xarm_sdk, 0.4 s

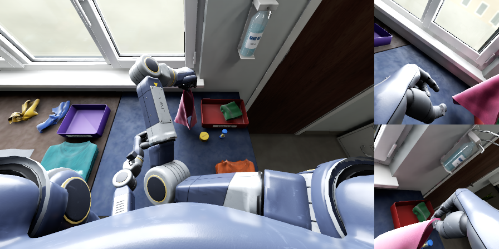R 518 -2 353, 10 -25 -96, 67 -70 25, 0, tips 11 45 123, 17 53 126, 6 45 63, -10 43 56, -22 42 51. L 373 157 186, 62 -67 -40, -73 -68 1, 15, tips 15 -26 125, 15 -68 125, 6 -44 74, -9 -40 66, -21 -39 60. Base. Head 0 60. Camera 98 2 778, 50 0 -87, 0 -100 0
right.set_servo_cartesian([518.1, -2.0, 353.2, 165.6, 5.7, 42.6])
right.set_gripper_position(0)
right.move_thumb(11.5, 45.4, 122.7)
right.move_index(16.6, 53.2, 126.1)
right.move_middle(6.4, 44.7, 62.7)
right.move_ring(-10.1, 42.6, 55.6)
right.move_little(-21.9, 41.7, 50.6)
left.set_servo_cartesian([373.3, 156.7, 185.9, 179.2, -66.1, -46.5])
left.set_gripper_position(134)
left.move_thumb(14.9, -25.7, 124.5)
left.move_index(15.0, -68.2, 125.4)
left.move_middle(6.3, -43.5, 74.4)
left.move_ring(-9.5, -40.3, 66.0)
left.move_little(-21.4, -39.0, 59.9)
base.move(0.0, 0.0, 0.0)
head.move(0.1, 60.2)

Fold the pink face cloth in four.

right.set_servo_cartesian([518.0, -2.0, 353.3, 165.6, 5.7, 42.5])
right.set_gripper_position(4)
right.move_thumb(20.8, 82.7, 98.9)
right.move_index(26.7, 8.9, 95.5)
right.move_middle(6.4, 44.5, 63.3)
right.move_ring(-10.3, 42.8, 55.3)
right.move_little(-21.4, 41.7, 50.5)
left.set_gripper_position(140)
left.move_thumb(14.9, -25.1, 124.8)
left.move_index(14.7, -68.5, 125.4)
left.move_middle(6.1, -43.5, 73.9)
left.move_ring(-9.5, -40.4, 66.0)
left.move_little(-21.2, -39.0, 60.0)
base.move(-0.1, 0.1, 0.0)
